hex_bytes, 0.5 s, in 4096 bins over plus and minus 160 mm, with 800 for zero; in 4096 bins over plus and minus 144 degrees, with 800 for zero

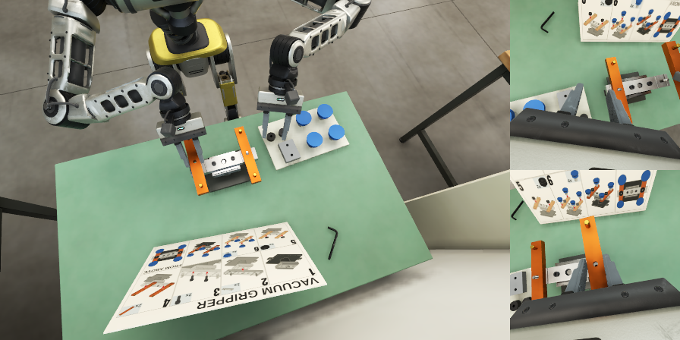R -147 603 235, 19 80 -57, -95 0 -32, 29. L 75 576 305, -6 82 -57, -100 0 9, 43. Base. Camera 762, 3 94 33, 100 -4 0

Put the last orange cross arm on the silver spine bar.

7B97D18567FB7FF805D2A8008008008008008009AD800800800
